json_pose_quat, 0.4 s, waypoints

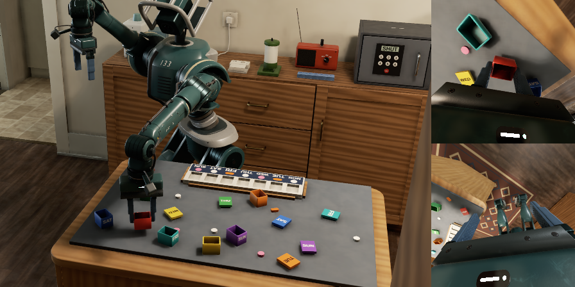R 416 31 296, 0 0 -100, 0 -100 0, 110. L 495 612 64, -1 -1 -100, 92 -39 0, 45. Base. Camera 1060 1808 905, -50 -75 -43, -84 54 3
{"right": {"position": [0.416, 0.031, 0.296], "rotation": [0.000, -1.000, 0.000, 0.000], "gripper": 0.110}, "left": {"position": [0.495, 0.612, 0.064], "rotation": [0.001, 0.834, 0.551, -0.004], "gripper": 0.045}, "base": [0.000, 0.000, 0.000]}

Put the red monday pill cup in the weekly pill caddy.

{"right": {"position": [0.415, 0.031, 0.296]}, "left": {"position": [0.421, 0.619, 0.099], "rotation": [0.000, 0.904, 0.428, -0.002], "gripper": 0.042}}
